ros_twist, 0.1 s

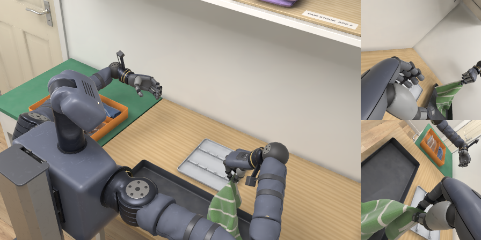R 397 -337 237, 16 8 -98, -4 100 8, 0, tips 15 39 125, 16 53 126, 6 45 62, -10 43 56, -22 42 51. L 572 167 251, -59 -80 -9, -80 60 0, 52, tips 15 -13 125, 21 -80 125, 4 -81 125, -13 -81 122, -28 -83 109. Camera -444 -703 1183, 64 45 -62, 60 -80 5

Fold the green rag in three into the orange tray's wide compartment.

right_twist: {linear: {x: -0.006, y: 0.075, z: 0.122}, angular: {x: 0.07, y: 0.15, z: 0.00}}
right_gripper: {position: 0.000}
right_thumb: {thumb_x: 0.000, thumb_y: 0.000, thumb_z: 0.000}
right_index: {index_x: 0.000, index_y: 0.000, index_z: 0.000}
right_middle: {middle_x: 0.000, middle_y: 0.000, middle_z: 0.000}
right_ring: {ring_x: 0.000, ring_y: 0.000, ring_z: 0.000}
right_little: {little_x: 0.000, little_y: 0.000, little_z: 0.000}
left_twist: {linear: {x: 0.000, y: 0.000, z: 0.000}, angular: {x: 0.00, y: 0.00, z: 0.00}}
left_gripper: {position: 0.053}
left_thumb: {thumb_x: 0.000, thumb_y: 0.000, thumb_z: 0.000}
left_index: {index_x: 0.000, index_y: 0.000, index_z: 0.000}
left_middle: {middle_x: 0.000, middle_y: 0.000, middle_z: 0.000}
left_ring: {ring_x: 0.000, ring_y: 0.000, ring_z: 0.000}
left_little: {little_x: 0.000, little_y: 0.000, little_z: 0.000}
